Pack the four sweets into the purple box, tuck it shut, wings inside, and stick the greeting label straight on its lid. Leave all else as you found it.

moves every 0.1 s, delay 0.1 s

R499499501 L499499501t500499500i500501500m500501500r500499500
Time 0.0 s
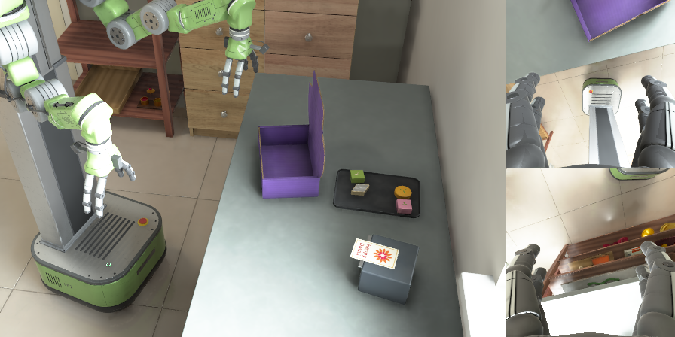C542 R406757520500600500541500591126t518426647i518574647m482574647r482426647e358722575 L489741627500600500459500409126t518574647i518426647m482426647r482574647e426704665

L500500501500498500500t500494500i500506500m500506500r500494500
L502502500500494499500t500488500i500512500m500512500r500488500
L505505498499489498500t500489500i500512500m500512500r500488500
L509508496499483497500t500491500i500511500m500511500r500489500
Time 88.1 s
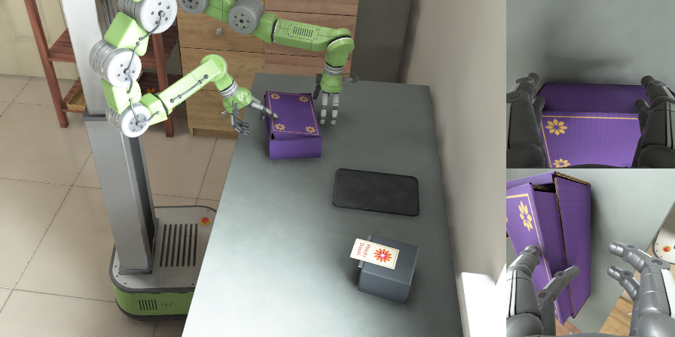C542 R499783627545589504411545492089t517425647i518531646m482531646r482476648e412735574 L558783646488599499506500400126t518574647i518426647m482426647r482574646e493708670

R497508501498500520500t503492496
R498508500498500514500t505493497
R499507500499500509500
R499505500t503502501
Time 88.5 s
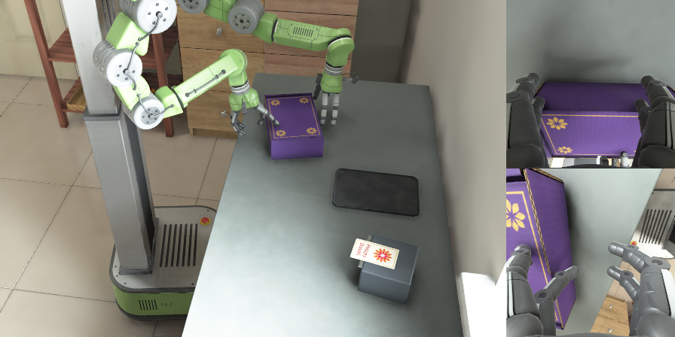C542 R498786627521598502403521492100t520414641i518531646m482531646r482476648e420736584 L559783646488599499506500400126t518574647i518426647m482426647r482574646e493708670

Rt500505503
R499502499t497508505
R499497499t494508505
R499491499t493508505
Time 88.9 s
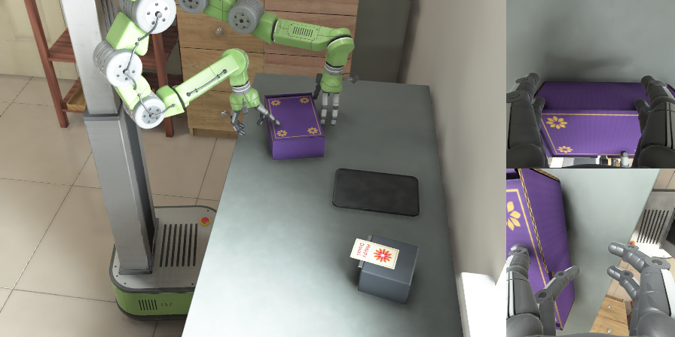C542 R497786627520598501402520491101t520414641i518531646m482531646r482476648e421736585 L559783646488599500507500400126t518574647i518426647m482426647r482574646e493708670

R499485500500500502500t494509504
R499486500t498504502
Rt503500499
Rt504496498
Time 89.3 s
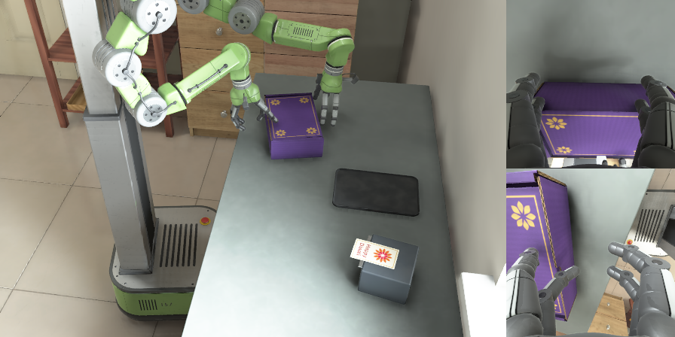C542 R497781627518598501402518492092t514422646i518531646m482531646r482476648e422735586 L558783646488599499506500400126t518574647i518426647m482426647r482574646e493708670

Rt504496498
hold
hold
hold
hold
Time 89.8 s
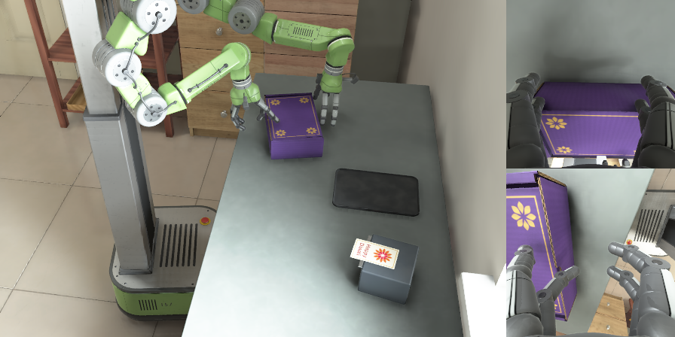C542 R497781627518598501402518492097t518418644i518531646m482531646r482476648e422735586 L559783646488599499506500400126t518574647i518426647m482426647r482574646e493708670

R500499500
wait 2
R499499500t500502500r500504498 L499498500t500499500i500501500m500501500r500499500
R500493500500501499500t500514502i500494500m500494500r500505498 L501495500t500494500i500506500m500507500r500493500
R503486498500503498500t500519503i500489500m500489500 L503489500t500488500i500512500m500512500r500488500
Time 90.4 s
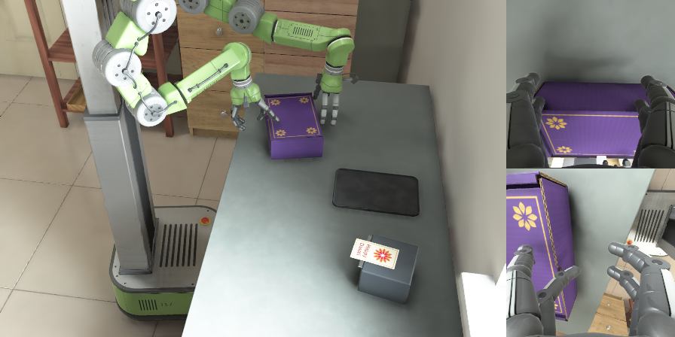C542 R498781627518598501402518492096t518419644i518531646m482531646r482476648e422735586 L559783646488599499506500400126t518573647i518426647m482426647r482573646e493708670

R509477493500508496500t500519502i500489500m500489500r500502500 L503481501499499500500t500489500i500511500m500511500r500488500
R516469488500513493500t500516500i500495500m500495500 L501475502500499499500t500491500i500510500m500511500r500488500
R523464483500518490500t500516500i500497500m500497500 L494475506500500497500t500494500i500510500m500511500r500488500
R529462477499523488500t500516500m500498500 L485477510500500495500t500495500i500510500m500511500r500488500
